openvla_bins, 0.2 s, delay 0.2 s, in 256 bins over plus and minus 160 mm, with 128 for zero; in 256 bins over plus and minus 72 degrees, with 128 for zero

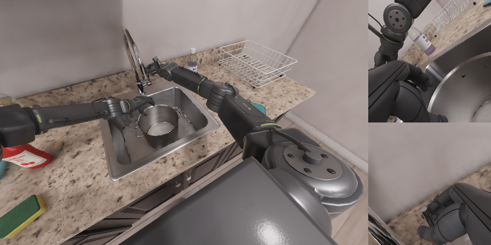R -218 -299 703, -92 16 35, 9 -78 61, 11, tips 12 26 104, 18 50 105, 4 49 105, -10 51 102, -23 52 92. L -179 -68 631, 18 33 93, -49 85 -20, 50, tips 12 -8 105, 17 -70 105, 4 -71 105, -10 -71 102, -23 -73 92. Camera 673, 0 -62 -79

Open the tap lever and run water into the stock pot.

128 128 128 128 128 128 0 128 131 128 128 125 128 128 130 127 128 130 128 128 125 128 105 152 121 130 137 137 159 128 128 128 128 128 128 128 128 128 128 128 128 128 128 128
